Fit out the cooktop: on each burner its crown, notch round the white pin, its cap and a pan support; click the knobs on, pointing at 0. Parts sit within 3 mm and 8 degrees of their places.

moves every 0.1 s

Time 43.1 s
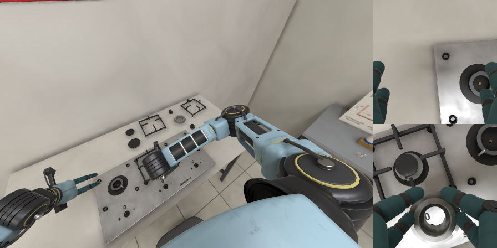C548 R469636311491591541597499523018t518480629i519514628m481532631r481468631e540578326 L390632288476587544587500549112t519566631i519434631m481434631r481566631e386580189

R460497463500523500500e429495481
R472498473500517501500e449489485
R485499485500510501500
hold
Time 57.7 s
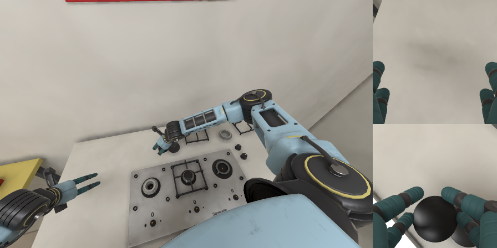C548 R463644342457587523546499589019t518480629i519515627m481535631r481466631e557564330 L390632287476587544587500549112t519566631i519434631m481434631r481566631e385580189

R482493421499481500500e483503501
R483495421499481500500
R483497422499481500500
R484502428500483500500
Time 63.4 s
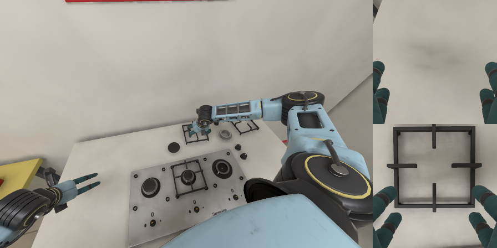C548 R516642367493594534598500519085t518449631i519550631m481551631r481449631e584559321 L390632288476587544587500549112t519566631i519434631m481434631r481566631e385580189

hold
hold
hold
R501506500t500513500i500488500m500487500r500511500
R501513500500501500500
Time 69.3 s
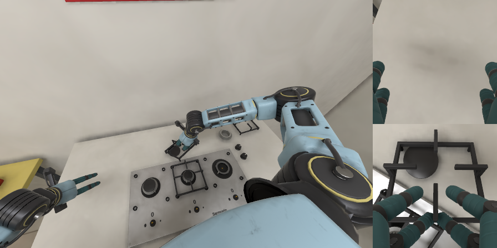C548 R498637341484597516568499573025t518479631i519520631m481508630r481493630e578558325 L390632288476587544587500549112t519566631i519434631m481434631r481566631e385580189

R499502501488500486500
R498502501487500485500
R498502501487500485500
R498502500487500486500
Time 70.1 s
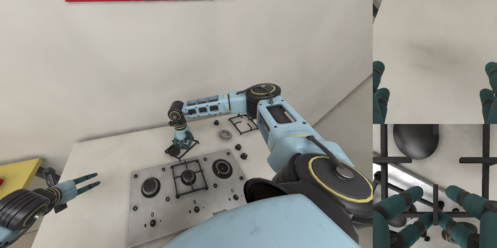C548 R497639342516598486568499573025t518479631i519520631m481508630r481493630e559559331 L390632287476587544587500549112t519566631i519434631m481434631r481566631e385579189

R500502499493500492500
R500501499496500495500
hold
hold
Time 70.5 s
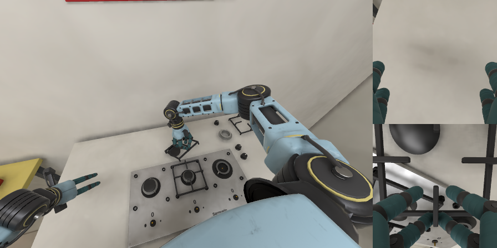C548 R497639341523595479568499573025t518479631i519520631m481508630r481493630e553560331 L390632287476587544587500549112t519566631i519434631m481434631r481566631e385579189

hold
hold
hold
R502499500
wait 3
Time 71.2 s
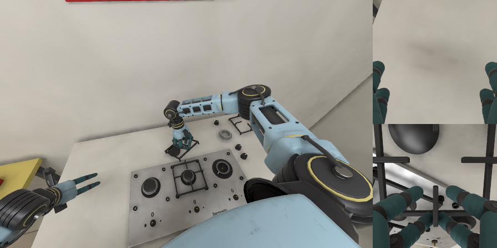C548 R498639342523595480568499573025t518479631i519520631m481508630r481493630e554560331 L390632287476587544587500549112t519566631i519434631m481434631r481566631e385579189

Rt500511500i500491500
Rt500521495i500484494
Rt500521494i500484494
Rt500516494i500484493
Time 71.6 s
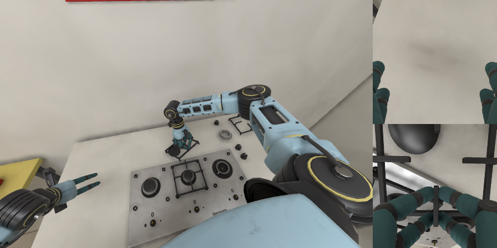C548 R498639342523595480568499573001t518493629i519511629m481508630r481493630e554560331 L390632287476587544587500549112t519566631i519434631m481434631r481566631e385579189

Rt501521489i500485492
Rt501523486
hold
hold
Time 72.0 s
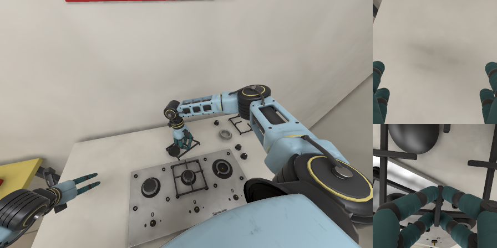C548 R498639342523595479568499573000t519498628i519514629m481509631r481493630e554560331 L390632287476587544587500549112t519566631i519434631m481434631r481566631e385579189

hold
R501493499
R500487499
R499480496501498501500
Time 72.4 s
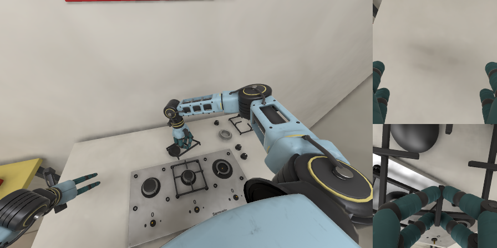C548 R498637341523595479568499573000t520499627i519515630m481509631r481493630e554560331 L390632287476587544587500549112t519566631i519434631m481434631r481566631e385579189

R495475491501494503500
R490477481503487506500
R484482473504481509500
R480489465506476511500e499491501
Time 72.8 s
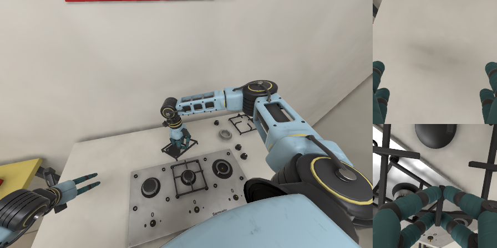C548 R494631335519597486556501583000t520500627i519516630m481509631r481493630e556557331 L390632287476587544587500549112t519566631i519434631m481434631r481566631e385579189

R477494462506474512500
R476499461506473513500
R476502461505472513500
R477507461504472514500
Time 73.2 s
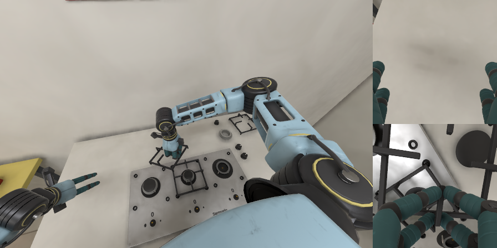C548 R485630323507600498526500596000t520500627i519516630m481509631r481494630e555555332 L390631287476587544587500549112t519566631i519434631m481434631r481566631e385579189

R478510461503472514500
R478513461503472515500
R477516461502472515500
R477520462502473515500
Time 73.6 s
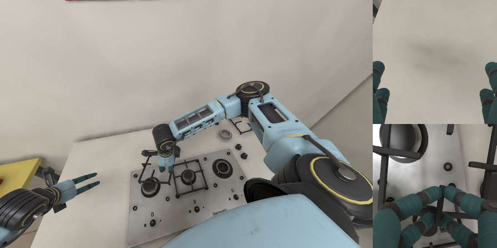C548 R476635310491600501493498600000t520500627i519516630m481509631r481494630e552558332 L390631287476587544587500549112t519566631i519434631m481434631r481566631e385579189

R479523464502475514500
R483525470501479512500
R488525477501484509500
R493522486500490506500
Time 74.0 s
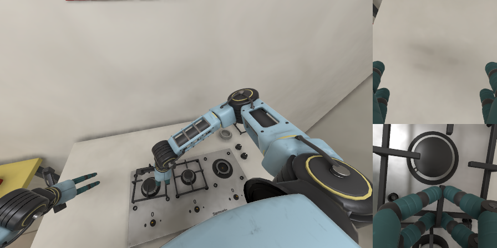C548 R470644300479598499470494595000t520500627i519516630m481510631r481494630e547564331 L390631288476587544587500549112t519566631i519434631m481434631r481566631e385579189

R497518494
R500511498
hold
hold
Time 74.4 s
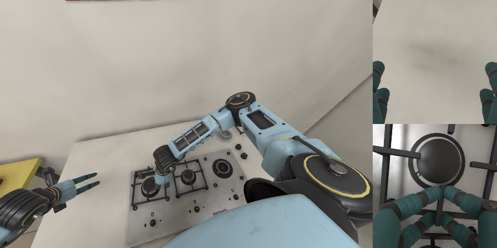C548 R469648300477597499468494594000t520500627i519516630m481510631r481494630e546567330 L390631288476587544587500549112t519566631i519434631m481434631r481566631e385579189

hold
hold
hold
hold
R501500500
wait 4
R502499499500499501500
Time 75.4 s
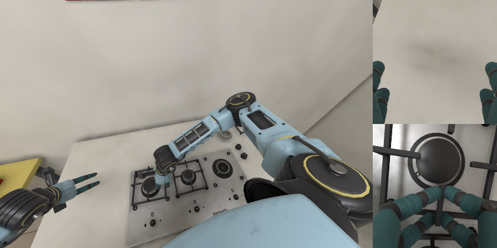C548 R469648300477597499468494594000t520500627i519516630m481510631r481494630e547567330 L390631288476587544587500549112t519566631i519434631m481434631r481566631e385579189

R502500499501498501500
R502500499501497502500
R502500498502497502500
R502500498501497502500
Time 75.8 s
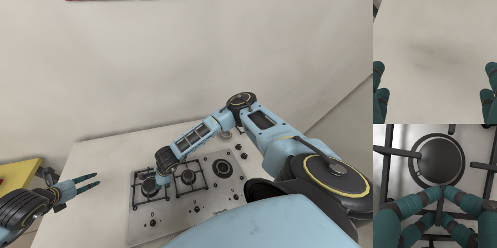C548 R470648299475597500465491593000t520501626i519516630m481510631r481494630e547567330 L390631288476587544587500549112t519566631i519434631m481434631r481566631e385579189

R502501498501497501500
R502502499501497501500
R502503499
R501504499
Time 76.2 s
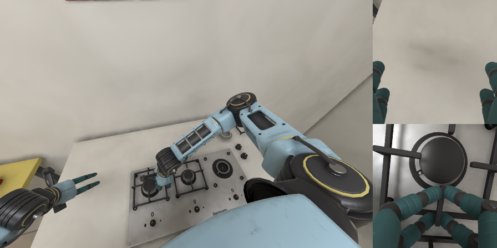C548 R470649299475597500462490592000t520501626i519516630m481510631r481494630e548567330 L390631288476587544587500549112t519566631i519434631m481434631r481566631e385579189

R501505499500499501500
R501505499
R502505499
hold
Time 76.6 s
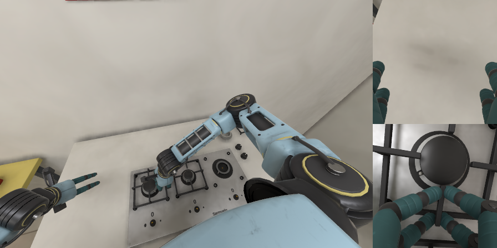C548 R470651299474597500462490592000t520501626i519516630m481510631r481494630e547568330 L390631288476587544587500549112t519566631i519434631m481434631r481566631e385579189

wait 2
R501502500t500508495i500489496m500483492r500515492
R501501500t500500501i500499500m500499500r500499500
Rt500498500i500502500m500502500r500498500
Rt500496500i500504500m500504500r500496500
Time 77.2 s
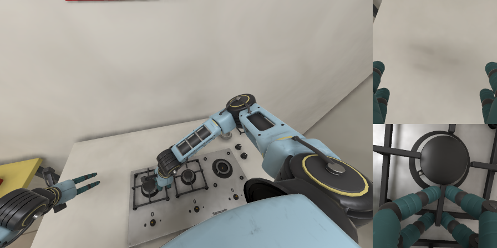C547 R470651299474596500462490592003t520499627i519518631m481512631r481492630e547569330 L390631288476587544587500549112t519566631i519434631m481434631r481566631e385579190

Rt499486501i500510500m500510499r500488500
R501498499t499469503i500523500m500523499r500472500
R501489499t499461503i500532500m500531499r500459499
R501479499500501500500t500467502i500527500m500528500r500455496
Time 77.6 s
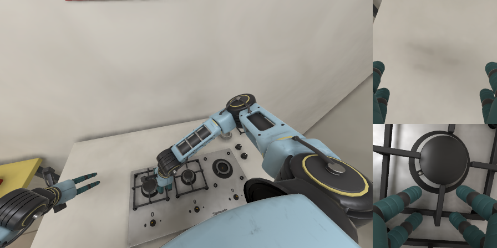C548 R470651299474597500462490592051t519471630i519537631m481531631r481469631e548568330 L390631288476587544587500549112t519566631i519434631m481434631r481566631e385579189

R501469502500503500500i500514500r500475499
R502464507500508501500i500502499r500494500
R503470519499518503500t500497500i500498500r500505502
R503479531499529504500e518492500
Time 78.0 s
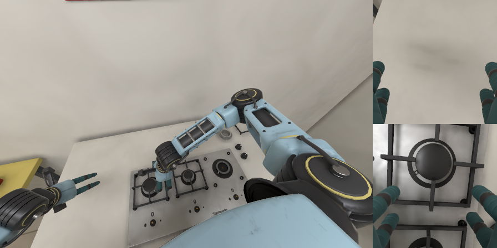C547 R470640302473596502470490595082t519452631i519550631m481548631r481447630e551563331 L390631288476587544587500548112t519566631i519434631m481434631r481566631e385579189

R504489540499537505500e519496499
R505494544499541506500
R505497545500543507500
R505498545500544507500
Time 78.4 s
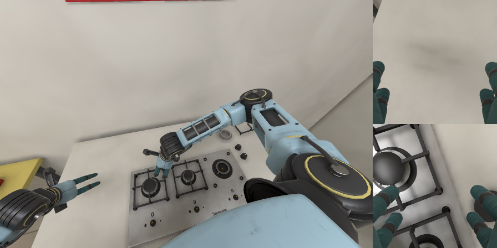C548 R471638316470594513516491598082t519451631i519549631m481548631r481450631e557564330 L390632288476587544587500549112t519566631i519434631m481434631r481566631e385580189

R504499546501544506500
R504500546501543506500
R504500546502543506500
R504501546503543507500
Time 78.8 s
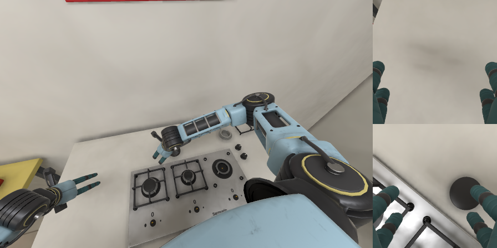C548 R472638333474592528563494577082t519451631i519549631m481548631r481451631e559566330 L390632288476587544587500549112t519566631i519434631m481434631r481566631e385580189

R503503546504544507500
R503504546505543506500e483508500
R502504543505541505500
R503504539504537505500
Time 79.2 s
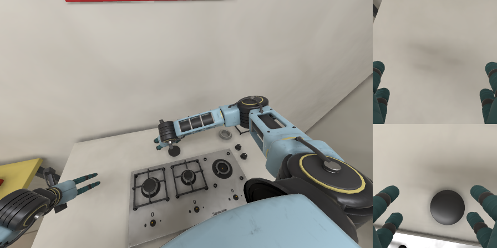C548 R473639349486589543593497536082t519451631i519549631m481548631r481451631e554569329 L390632288476587544587500549112t519566631i519434631m481434631r481566631e385580189

R502504530504529504500
R502503521503521503500
R501501511
R501500505
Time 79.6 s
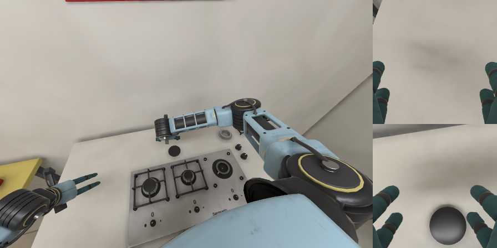C548 R474640358496588548600500508082t519451631i519549631m481548631r481451631e550571329 L390632287476587544587500549112t519566631i519434631m481434631r481566631e385579189

R501499501501501500500
hold
hold
hold
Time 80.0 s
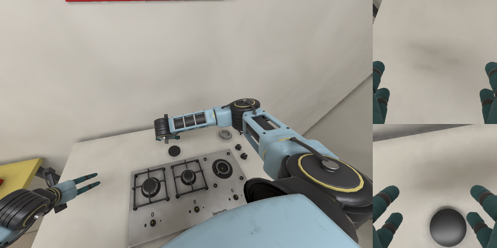C548 R474640358497587548600500507082t519451631i519549631m481548631r481451631e550571329 L390632287476587544587500549112t519566631i519434631m481434631r481566631e385579189

B499495500
B496486500
B494475500
B491465500
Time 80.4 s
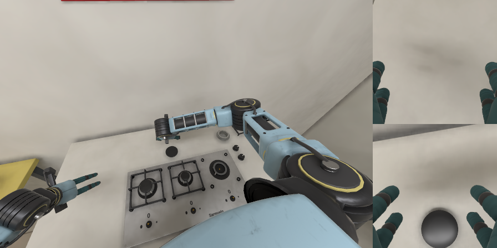C547 R475640359497587549600499507082t519451631i519549631m481548631r481451631e550571329 L392632288476587544587499548112t519566631i519434631m481434631r481566631e386580189

B489455500
B487448501
B485442501
B484437500
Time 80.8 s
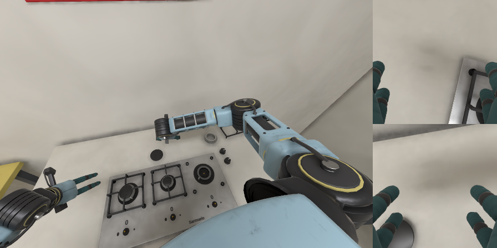C548 R474640358497587548600500507082t519451631i519549631m481548631r481451631e547571328 L391632288476587544587500548112t519566631i519434631m481434631r481566631e382580188

B483433500
B483431500
B483431501
B483434500
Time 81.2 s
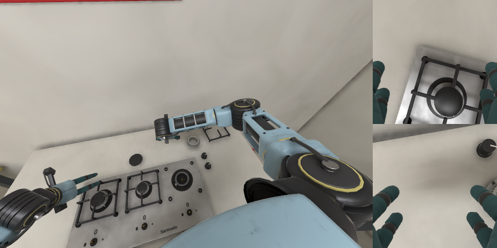C548 R474640358497587548600500507082t519451631i519549631m481548631r481451631e546571328 L390632287476587544587500548112t519566631i519434631m481434631r481566631e381579188

R500500499 B484437500
B486442500
B487449501
B489457500
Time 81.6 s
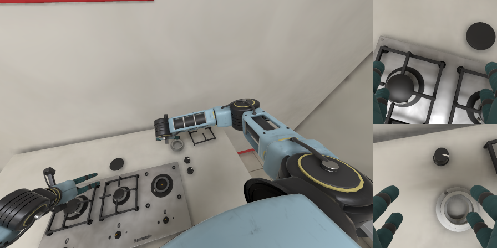C548 R473640358496587548600500507082t519451631i519549631m481548631r481451631e546571328 L390632287476587544587500549112t519566631i519434631m481434631r481566631e382580188

B491466500
B494476500
B497486500
hold
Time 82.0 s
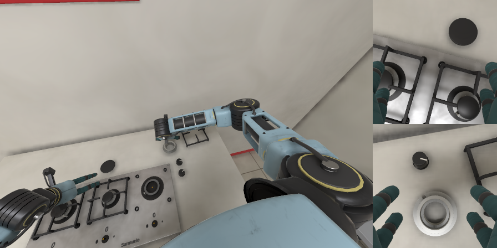C548 R473640358496587548600500507082t519451631i519549631m481548631r481451631e548572329 L390632287476587544587500549112t519566631i519434631m481434631r481566631e384579189

hold
hold
hold
hold
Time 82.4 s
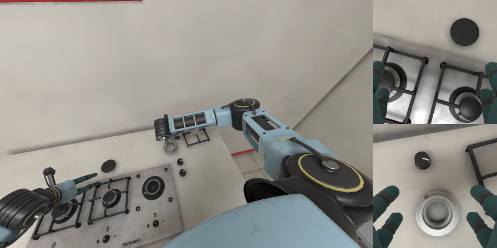C548 R474640358497587549600500507082t519451631i519549631m481548631r481451631e550571329 L391632288476587544587500548112t519566631i519434631m481434631r481566631e386579189

hold
hold
hold
hold
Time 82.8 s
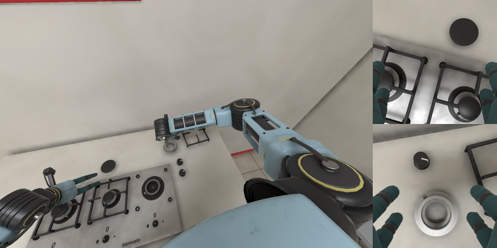C548 R474640358497587548600500507082t519451631i519549631m481548631r481451631e550571329 L390632287476587544587500549112t519566631i519434631m481434631r481566631e385579189

hold
hold
R503511498
R504524497
R504534496
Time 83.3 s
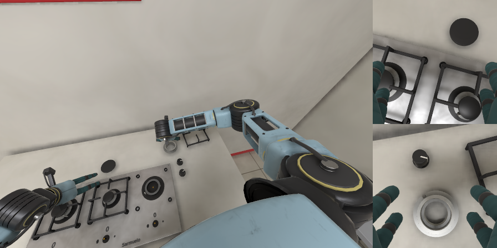C548 R474643358497587548600500507082t519451631i519549631m481548631r481451631e549573329 L390632288476587544587500549112t519566631i519434631m481434631r481566631e385579189

R502535497
R502531498
R501525499
R502515499
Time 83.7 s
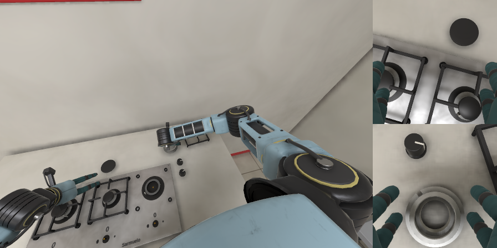C548 R475654357497587548600500507082t519451631i519549631m481548631r481451631e547578327 L390632287476587544587500549112t519566631i519434631m481434631r481566631e385579189

hold
hold
hold
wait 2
R499499500t500512500i500489500m500488500r500512500
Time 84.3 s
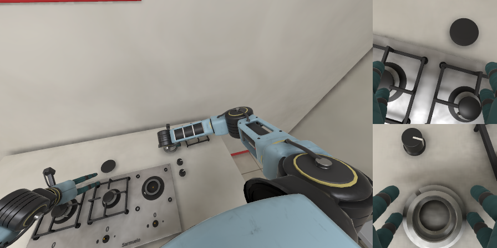C548 R475656357497587548600500507082t519451631i519549631m481548631r481451631e547578326 L390632287476587544587500549112t519566631i519434631m481434631r481566631e385579189

hold
Rt500512500i500489500m500488500r500512500
Rt500512500i500489500m500501500r500507500
Rt500511500i500488500r500499500
